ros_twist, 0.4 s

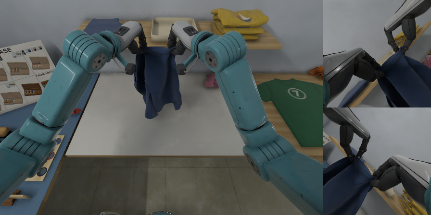R 602 -36 390, 58 27 -77, 69 33 64, 0, tips 15 33 123, 22 47 125, 5 46 124. L 602 63 390, 58 -27 -77, -69 32 -64, 0, tips 16 -36 124, 21 -48 125, 6 -47 125. Base. Head 0 50. Camera 120 0 642, 65 0 -76, 0 -100 0

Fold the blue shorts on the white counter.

right_twist: {linear: {x: -0.003, y: 0.000, z: -0.061}, angular: {x: 0.00, y: 0.00, z: 0.00}}
right_gripper: {position: 0.000}
right_thumb: {thumb_x: 0.000, thumb_y: 0.000, thumb_z: 0.000}
right_index: {index_x: 0.000, index_y: 0.000, index_z: 0.000}
right_middle: {middle_x: 0.000, middle_y: 0.000, middle_z: 0.000}
left_twist: {linear: {x: -0.001, y: 0.000, z: -0.062}, angular: {x: 0.00, y: 0.00, z: 0.00}}
left_gripper: {position: 0.000}
left_thumb: {thumb_x: 0.000, thumb_y: 0.000, thumb_z: 0.000}
left_index: {index_x: 0.000, index_y: 0.000, index_z: 0.000}
left_middle: {middle_x: 0.000, middle_y: 0.000, middle_z: 0.000}
cmd_vel: {linear: {x: 0.000, y: 0.000}, angular: {z: 0.000}}
head: {pan: 0.00, tilt: 0.00}
